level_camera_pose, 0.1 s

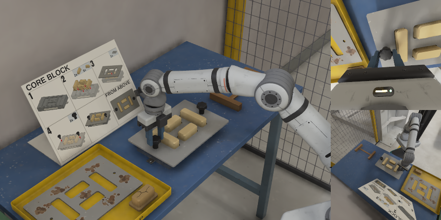R -40 1037 1239, 0 100 0, 73 0 68, 38. Base. Camera 1124, 0 59 80, 100 1 0
R490759560500600500573500568038 B500500500

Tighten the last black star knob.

R490759560500600500573500568000
